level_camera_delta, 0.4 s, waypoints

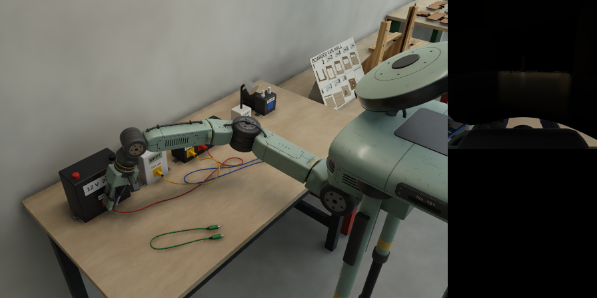R -373 894 944, -40 91 -7, 66 34 67, 16. Base. Camera 1767, 0 59 81, 100 1 0

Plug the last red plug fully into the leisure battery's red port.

R491499510503502504484 B500500500
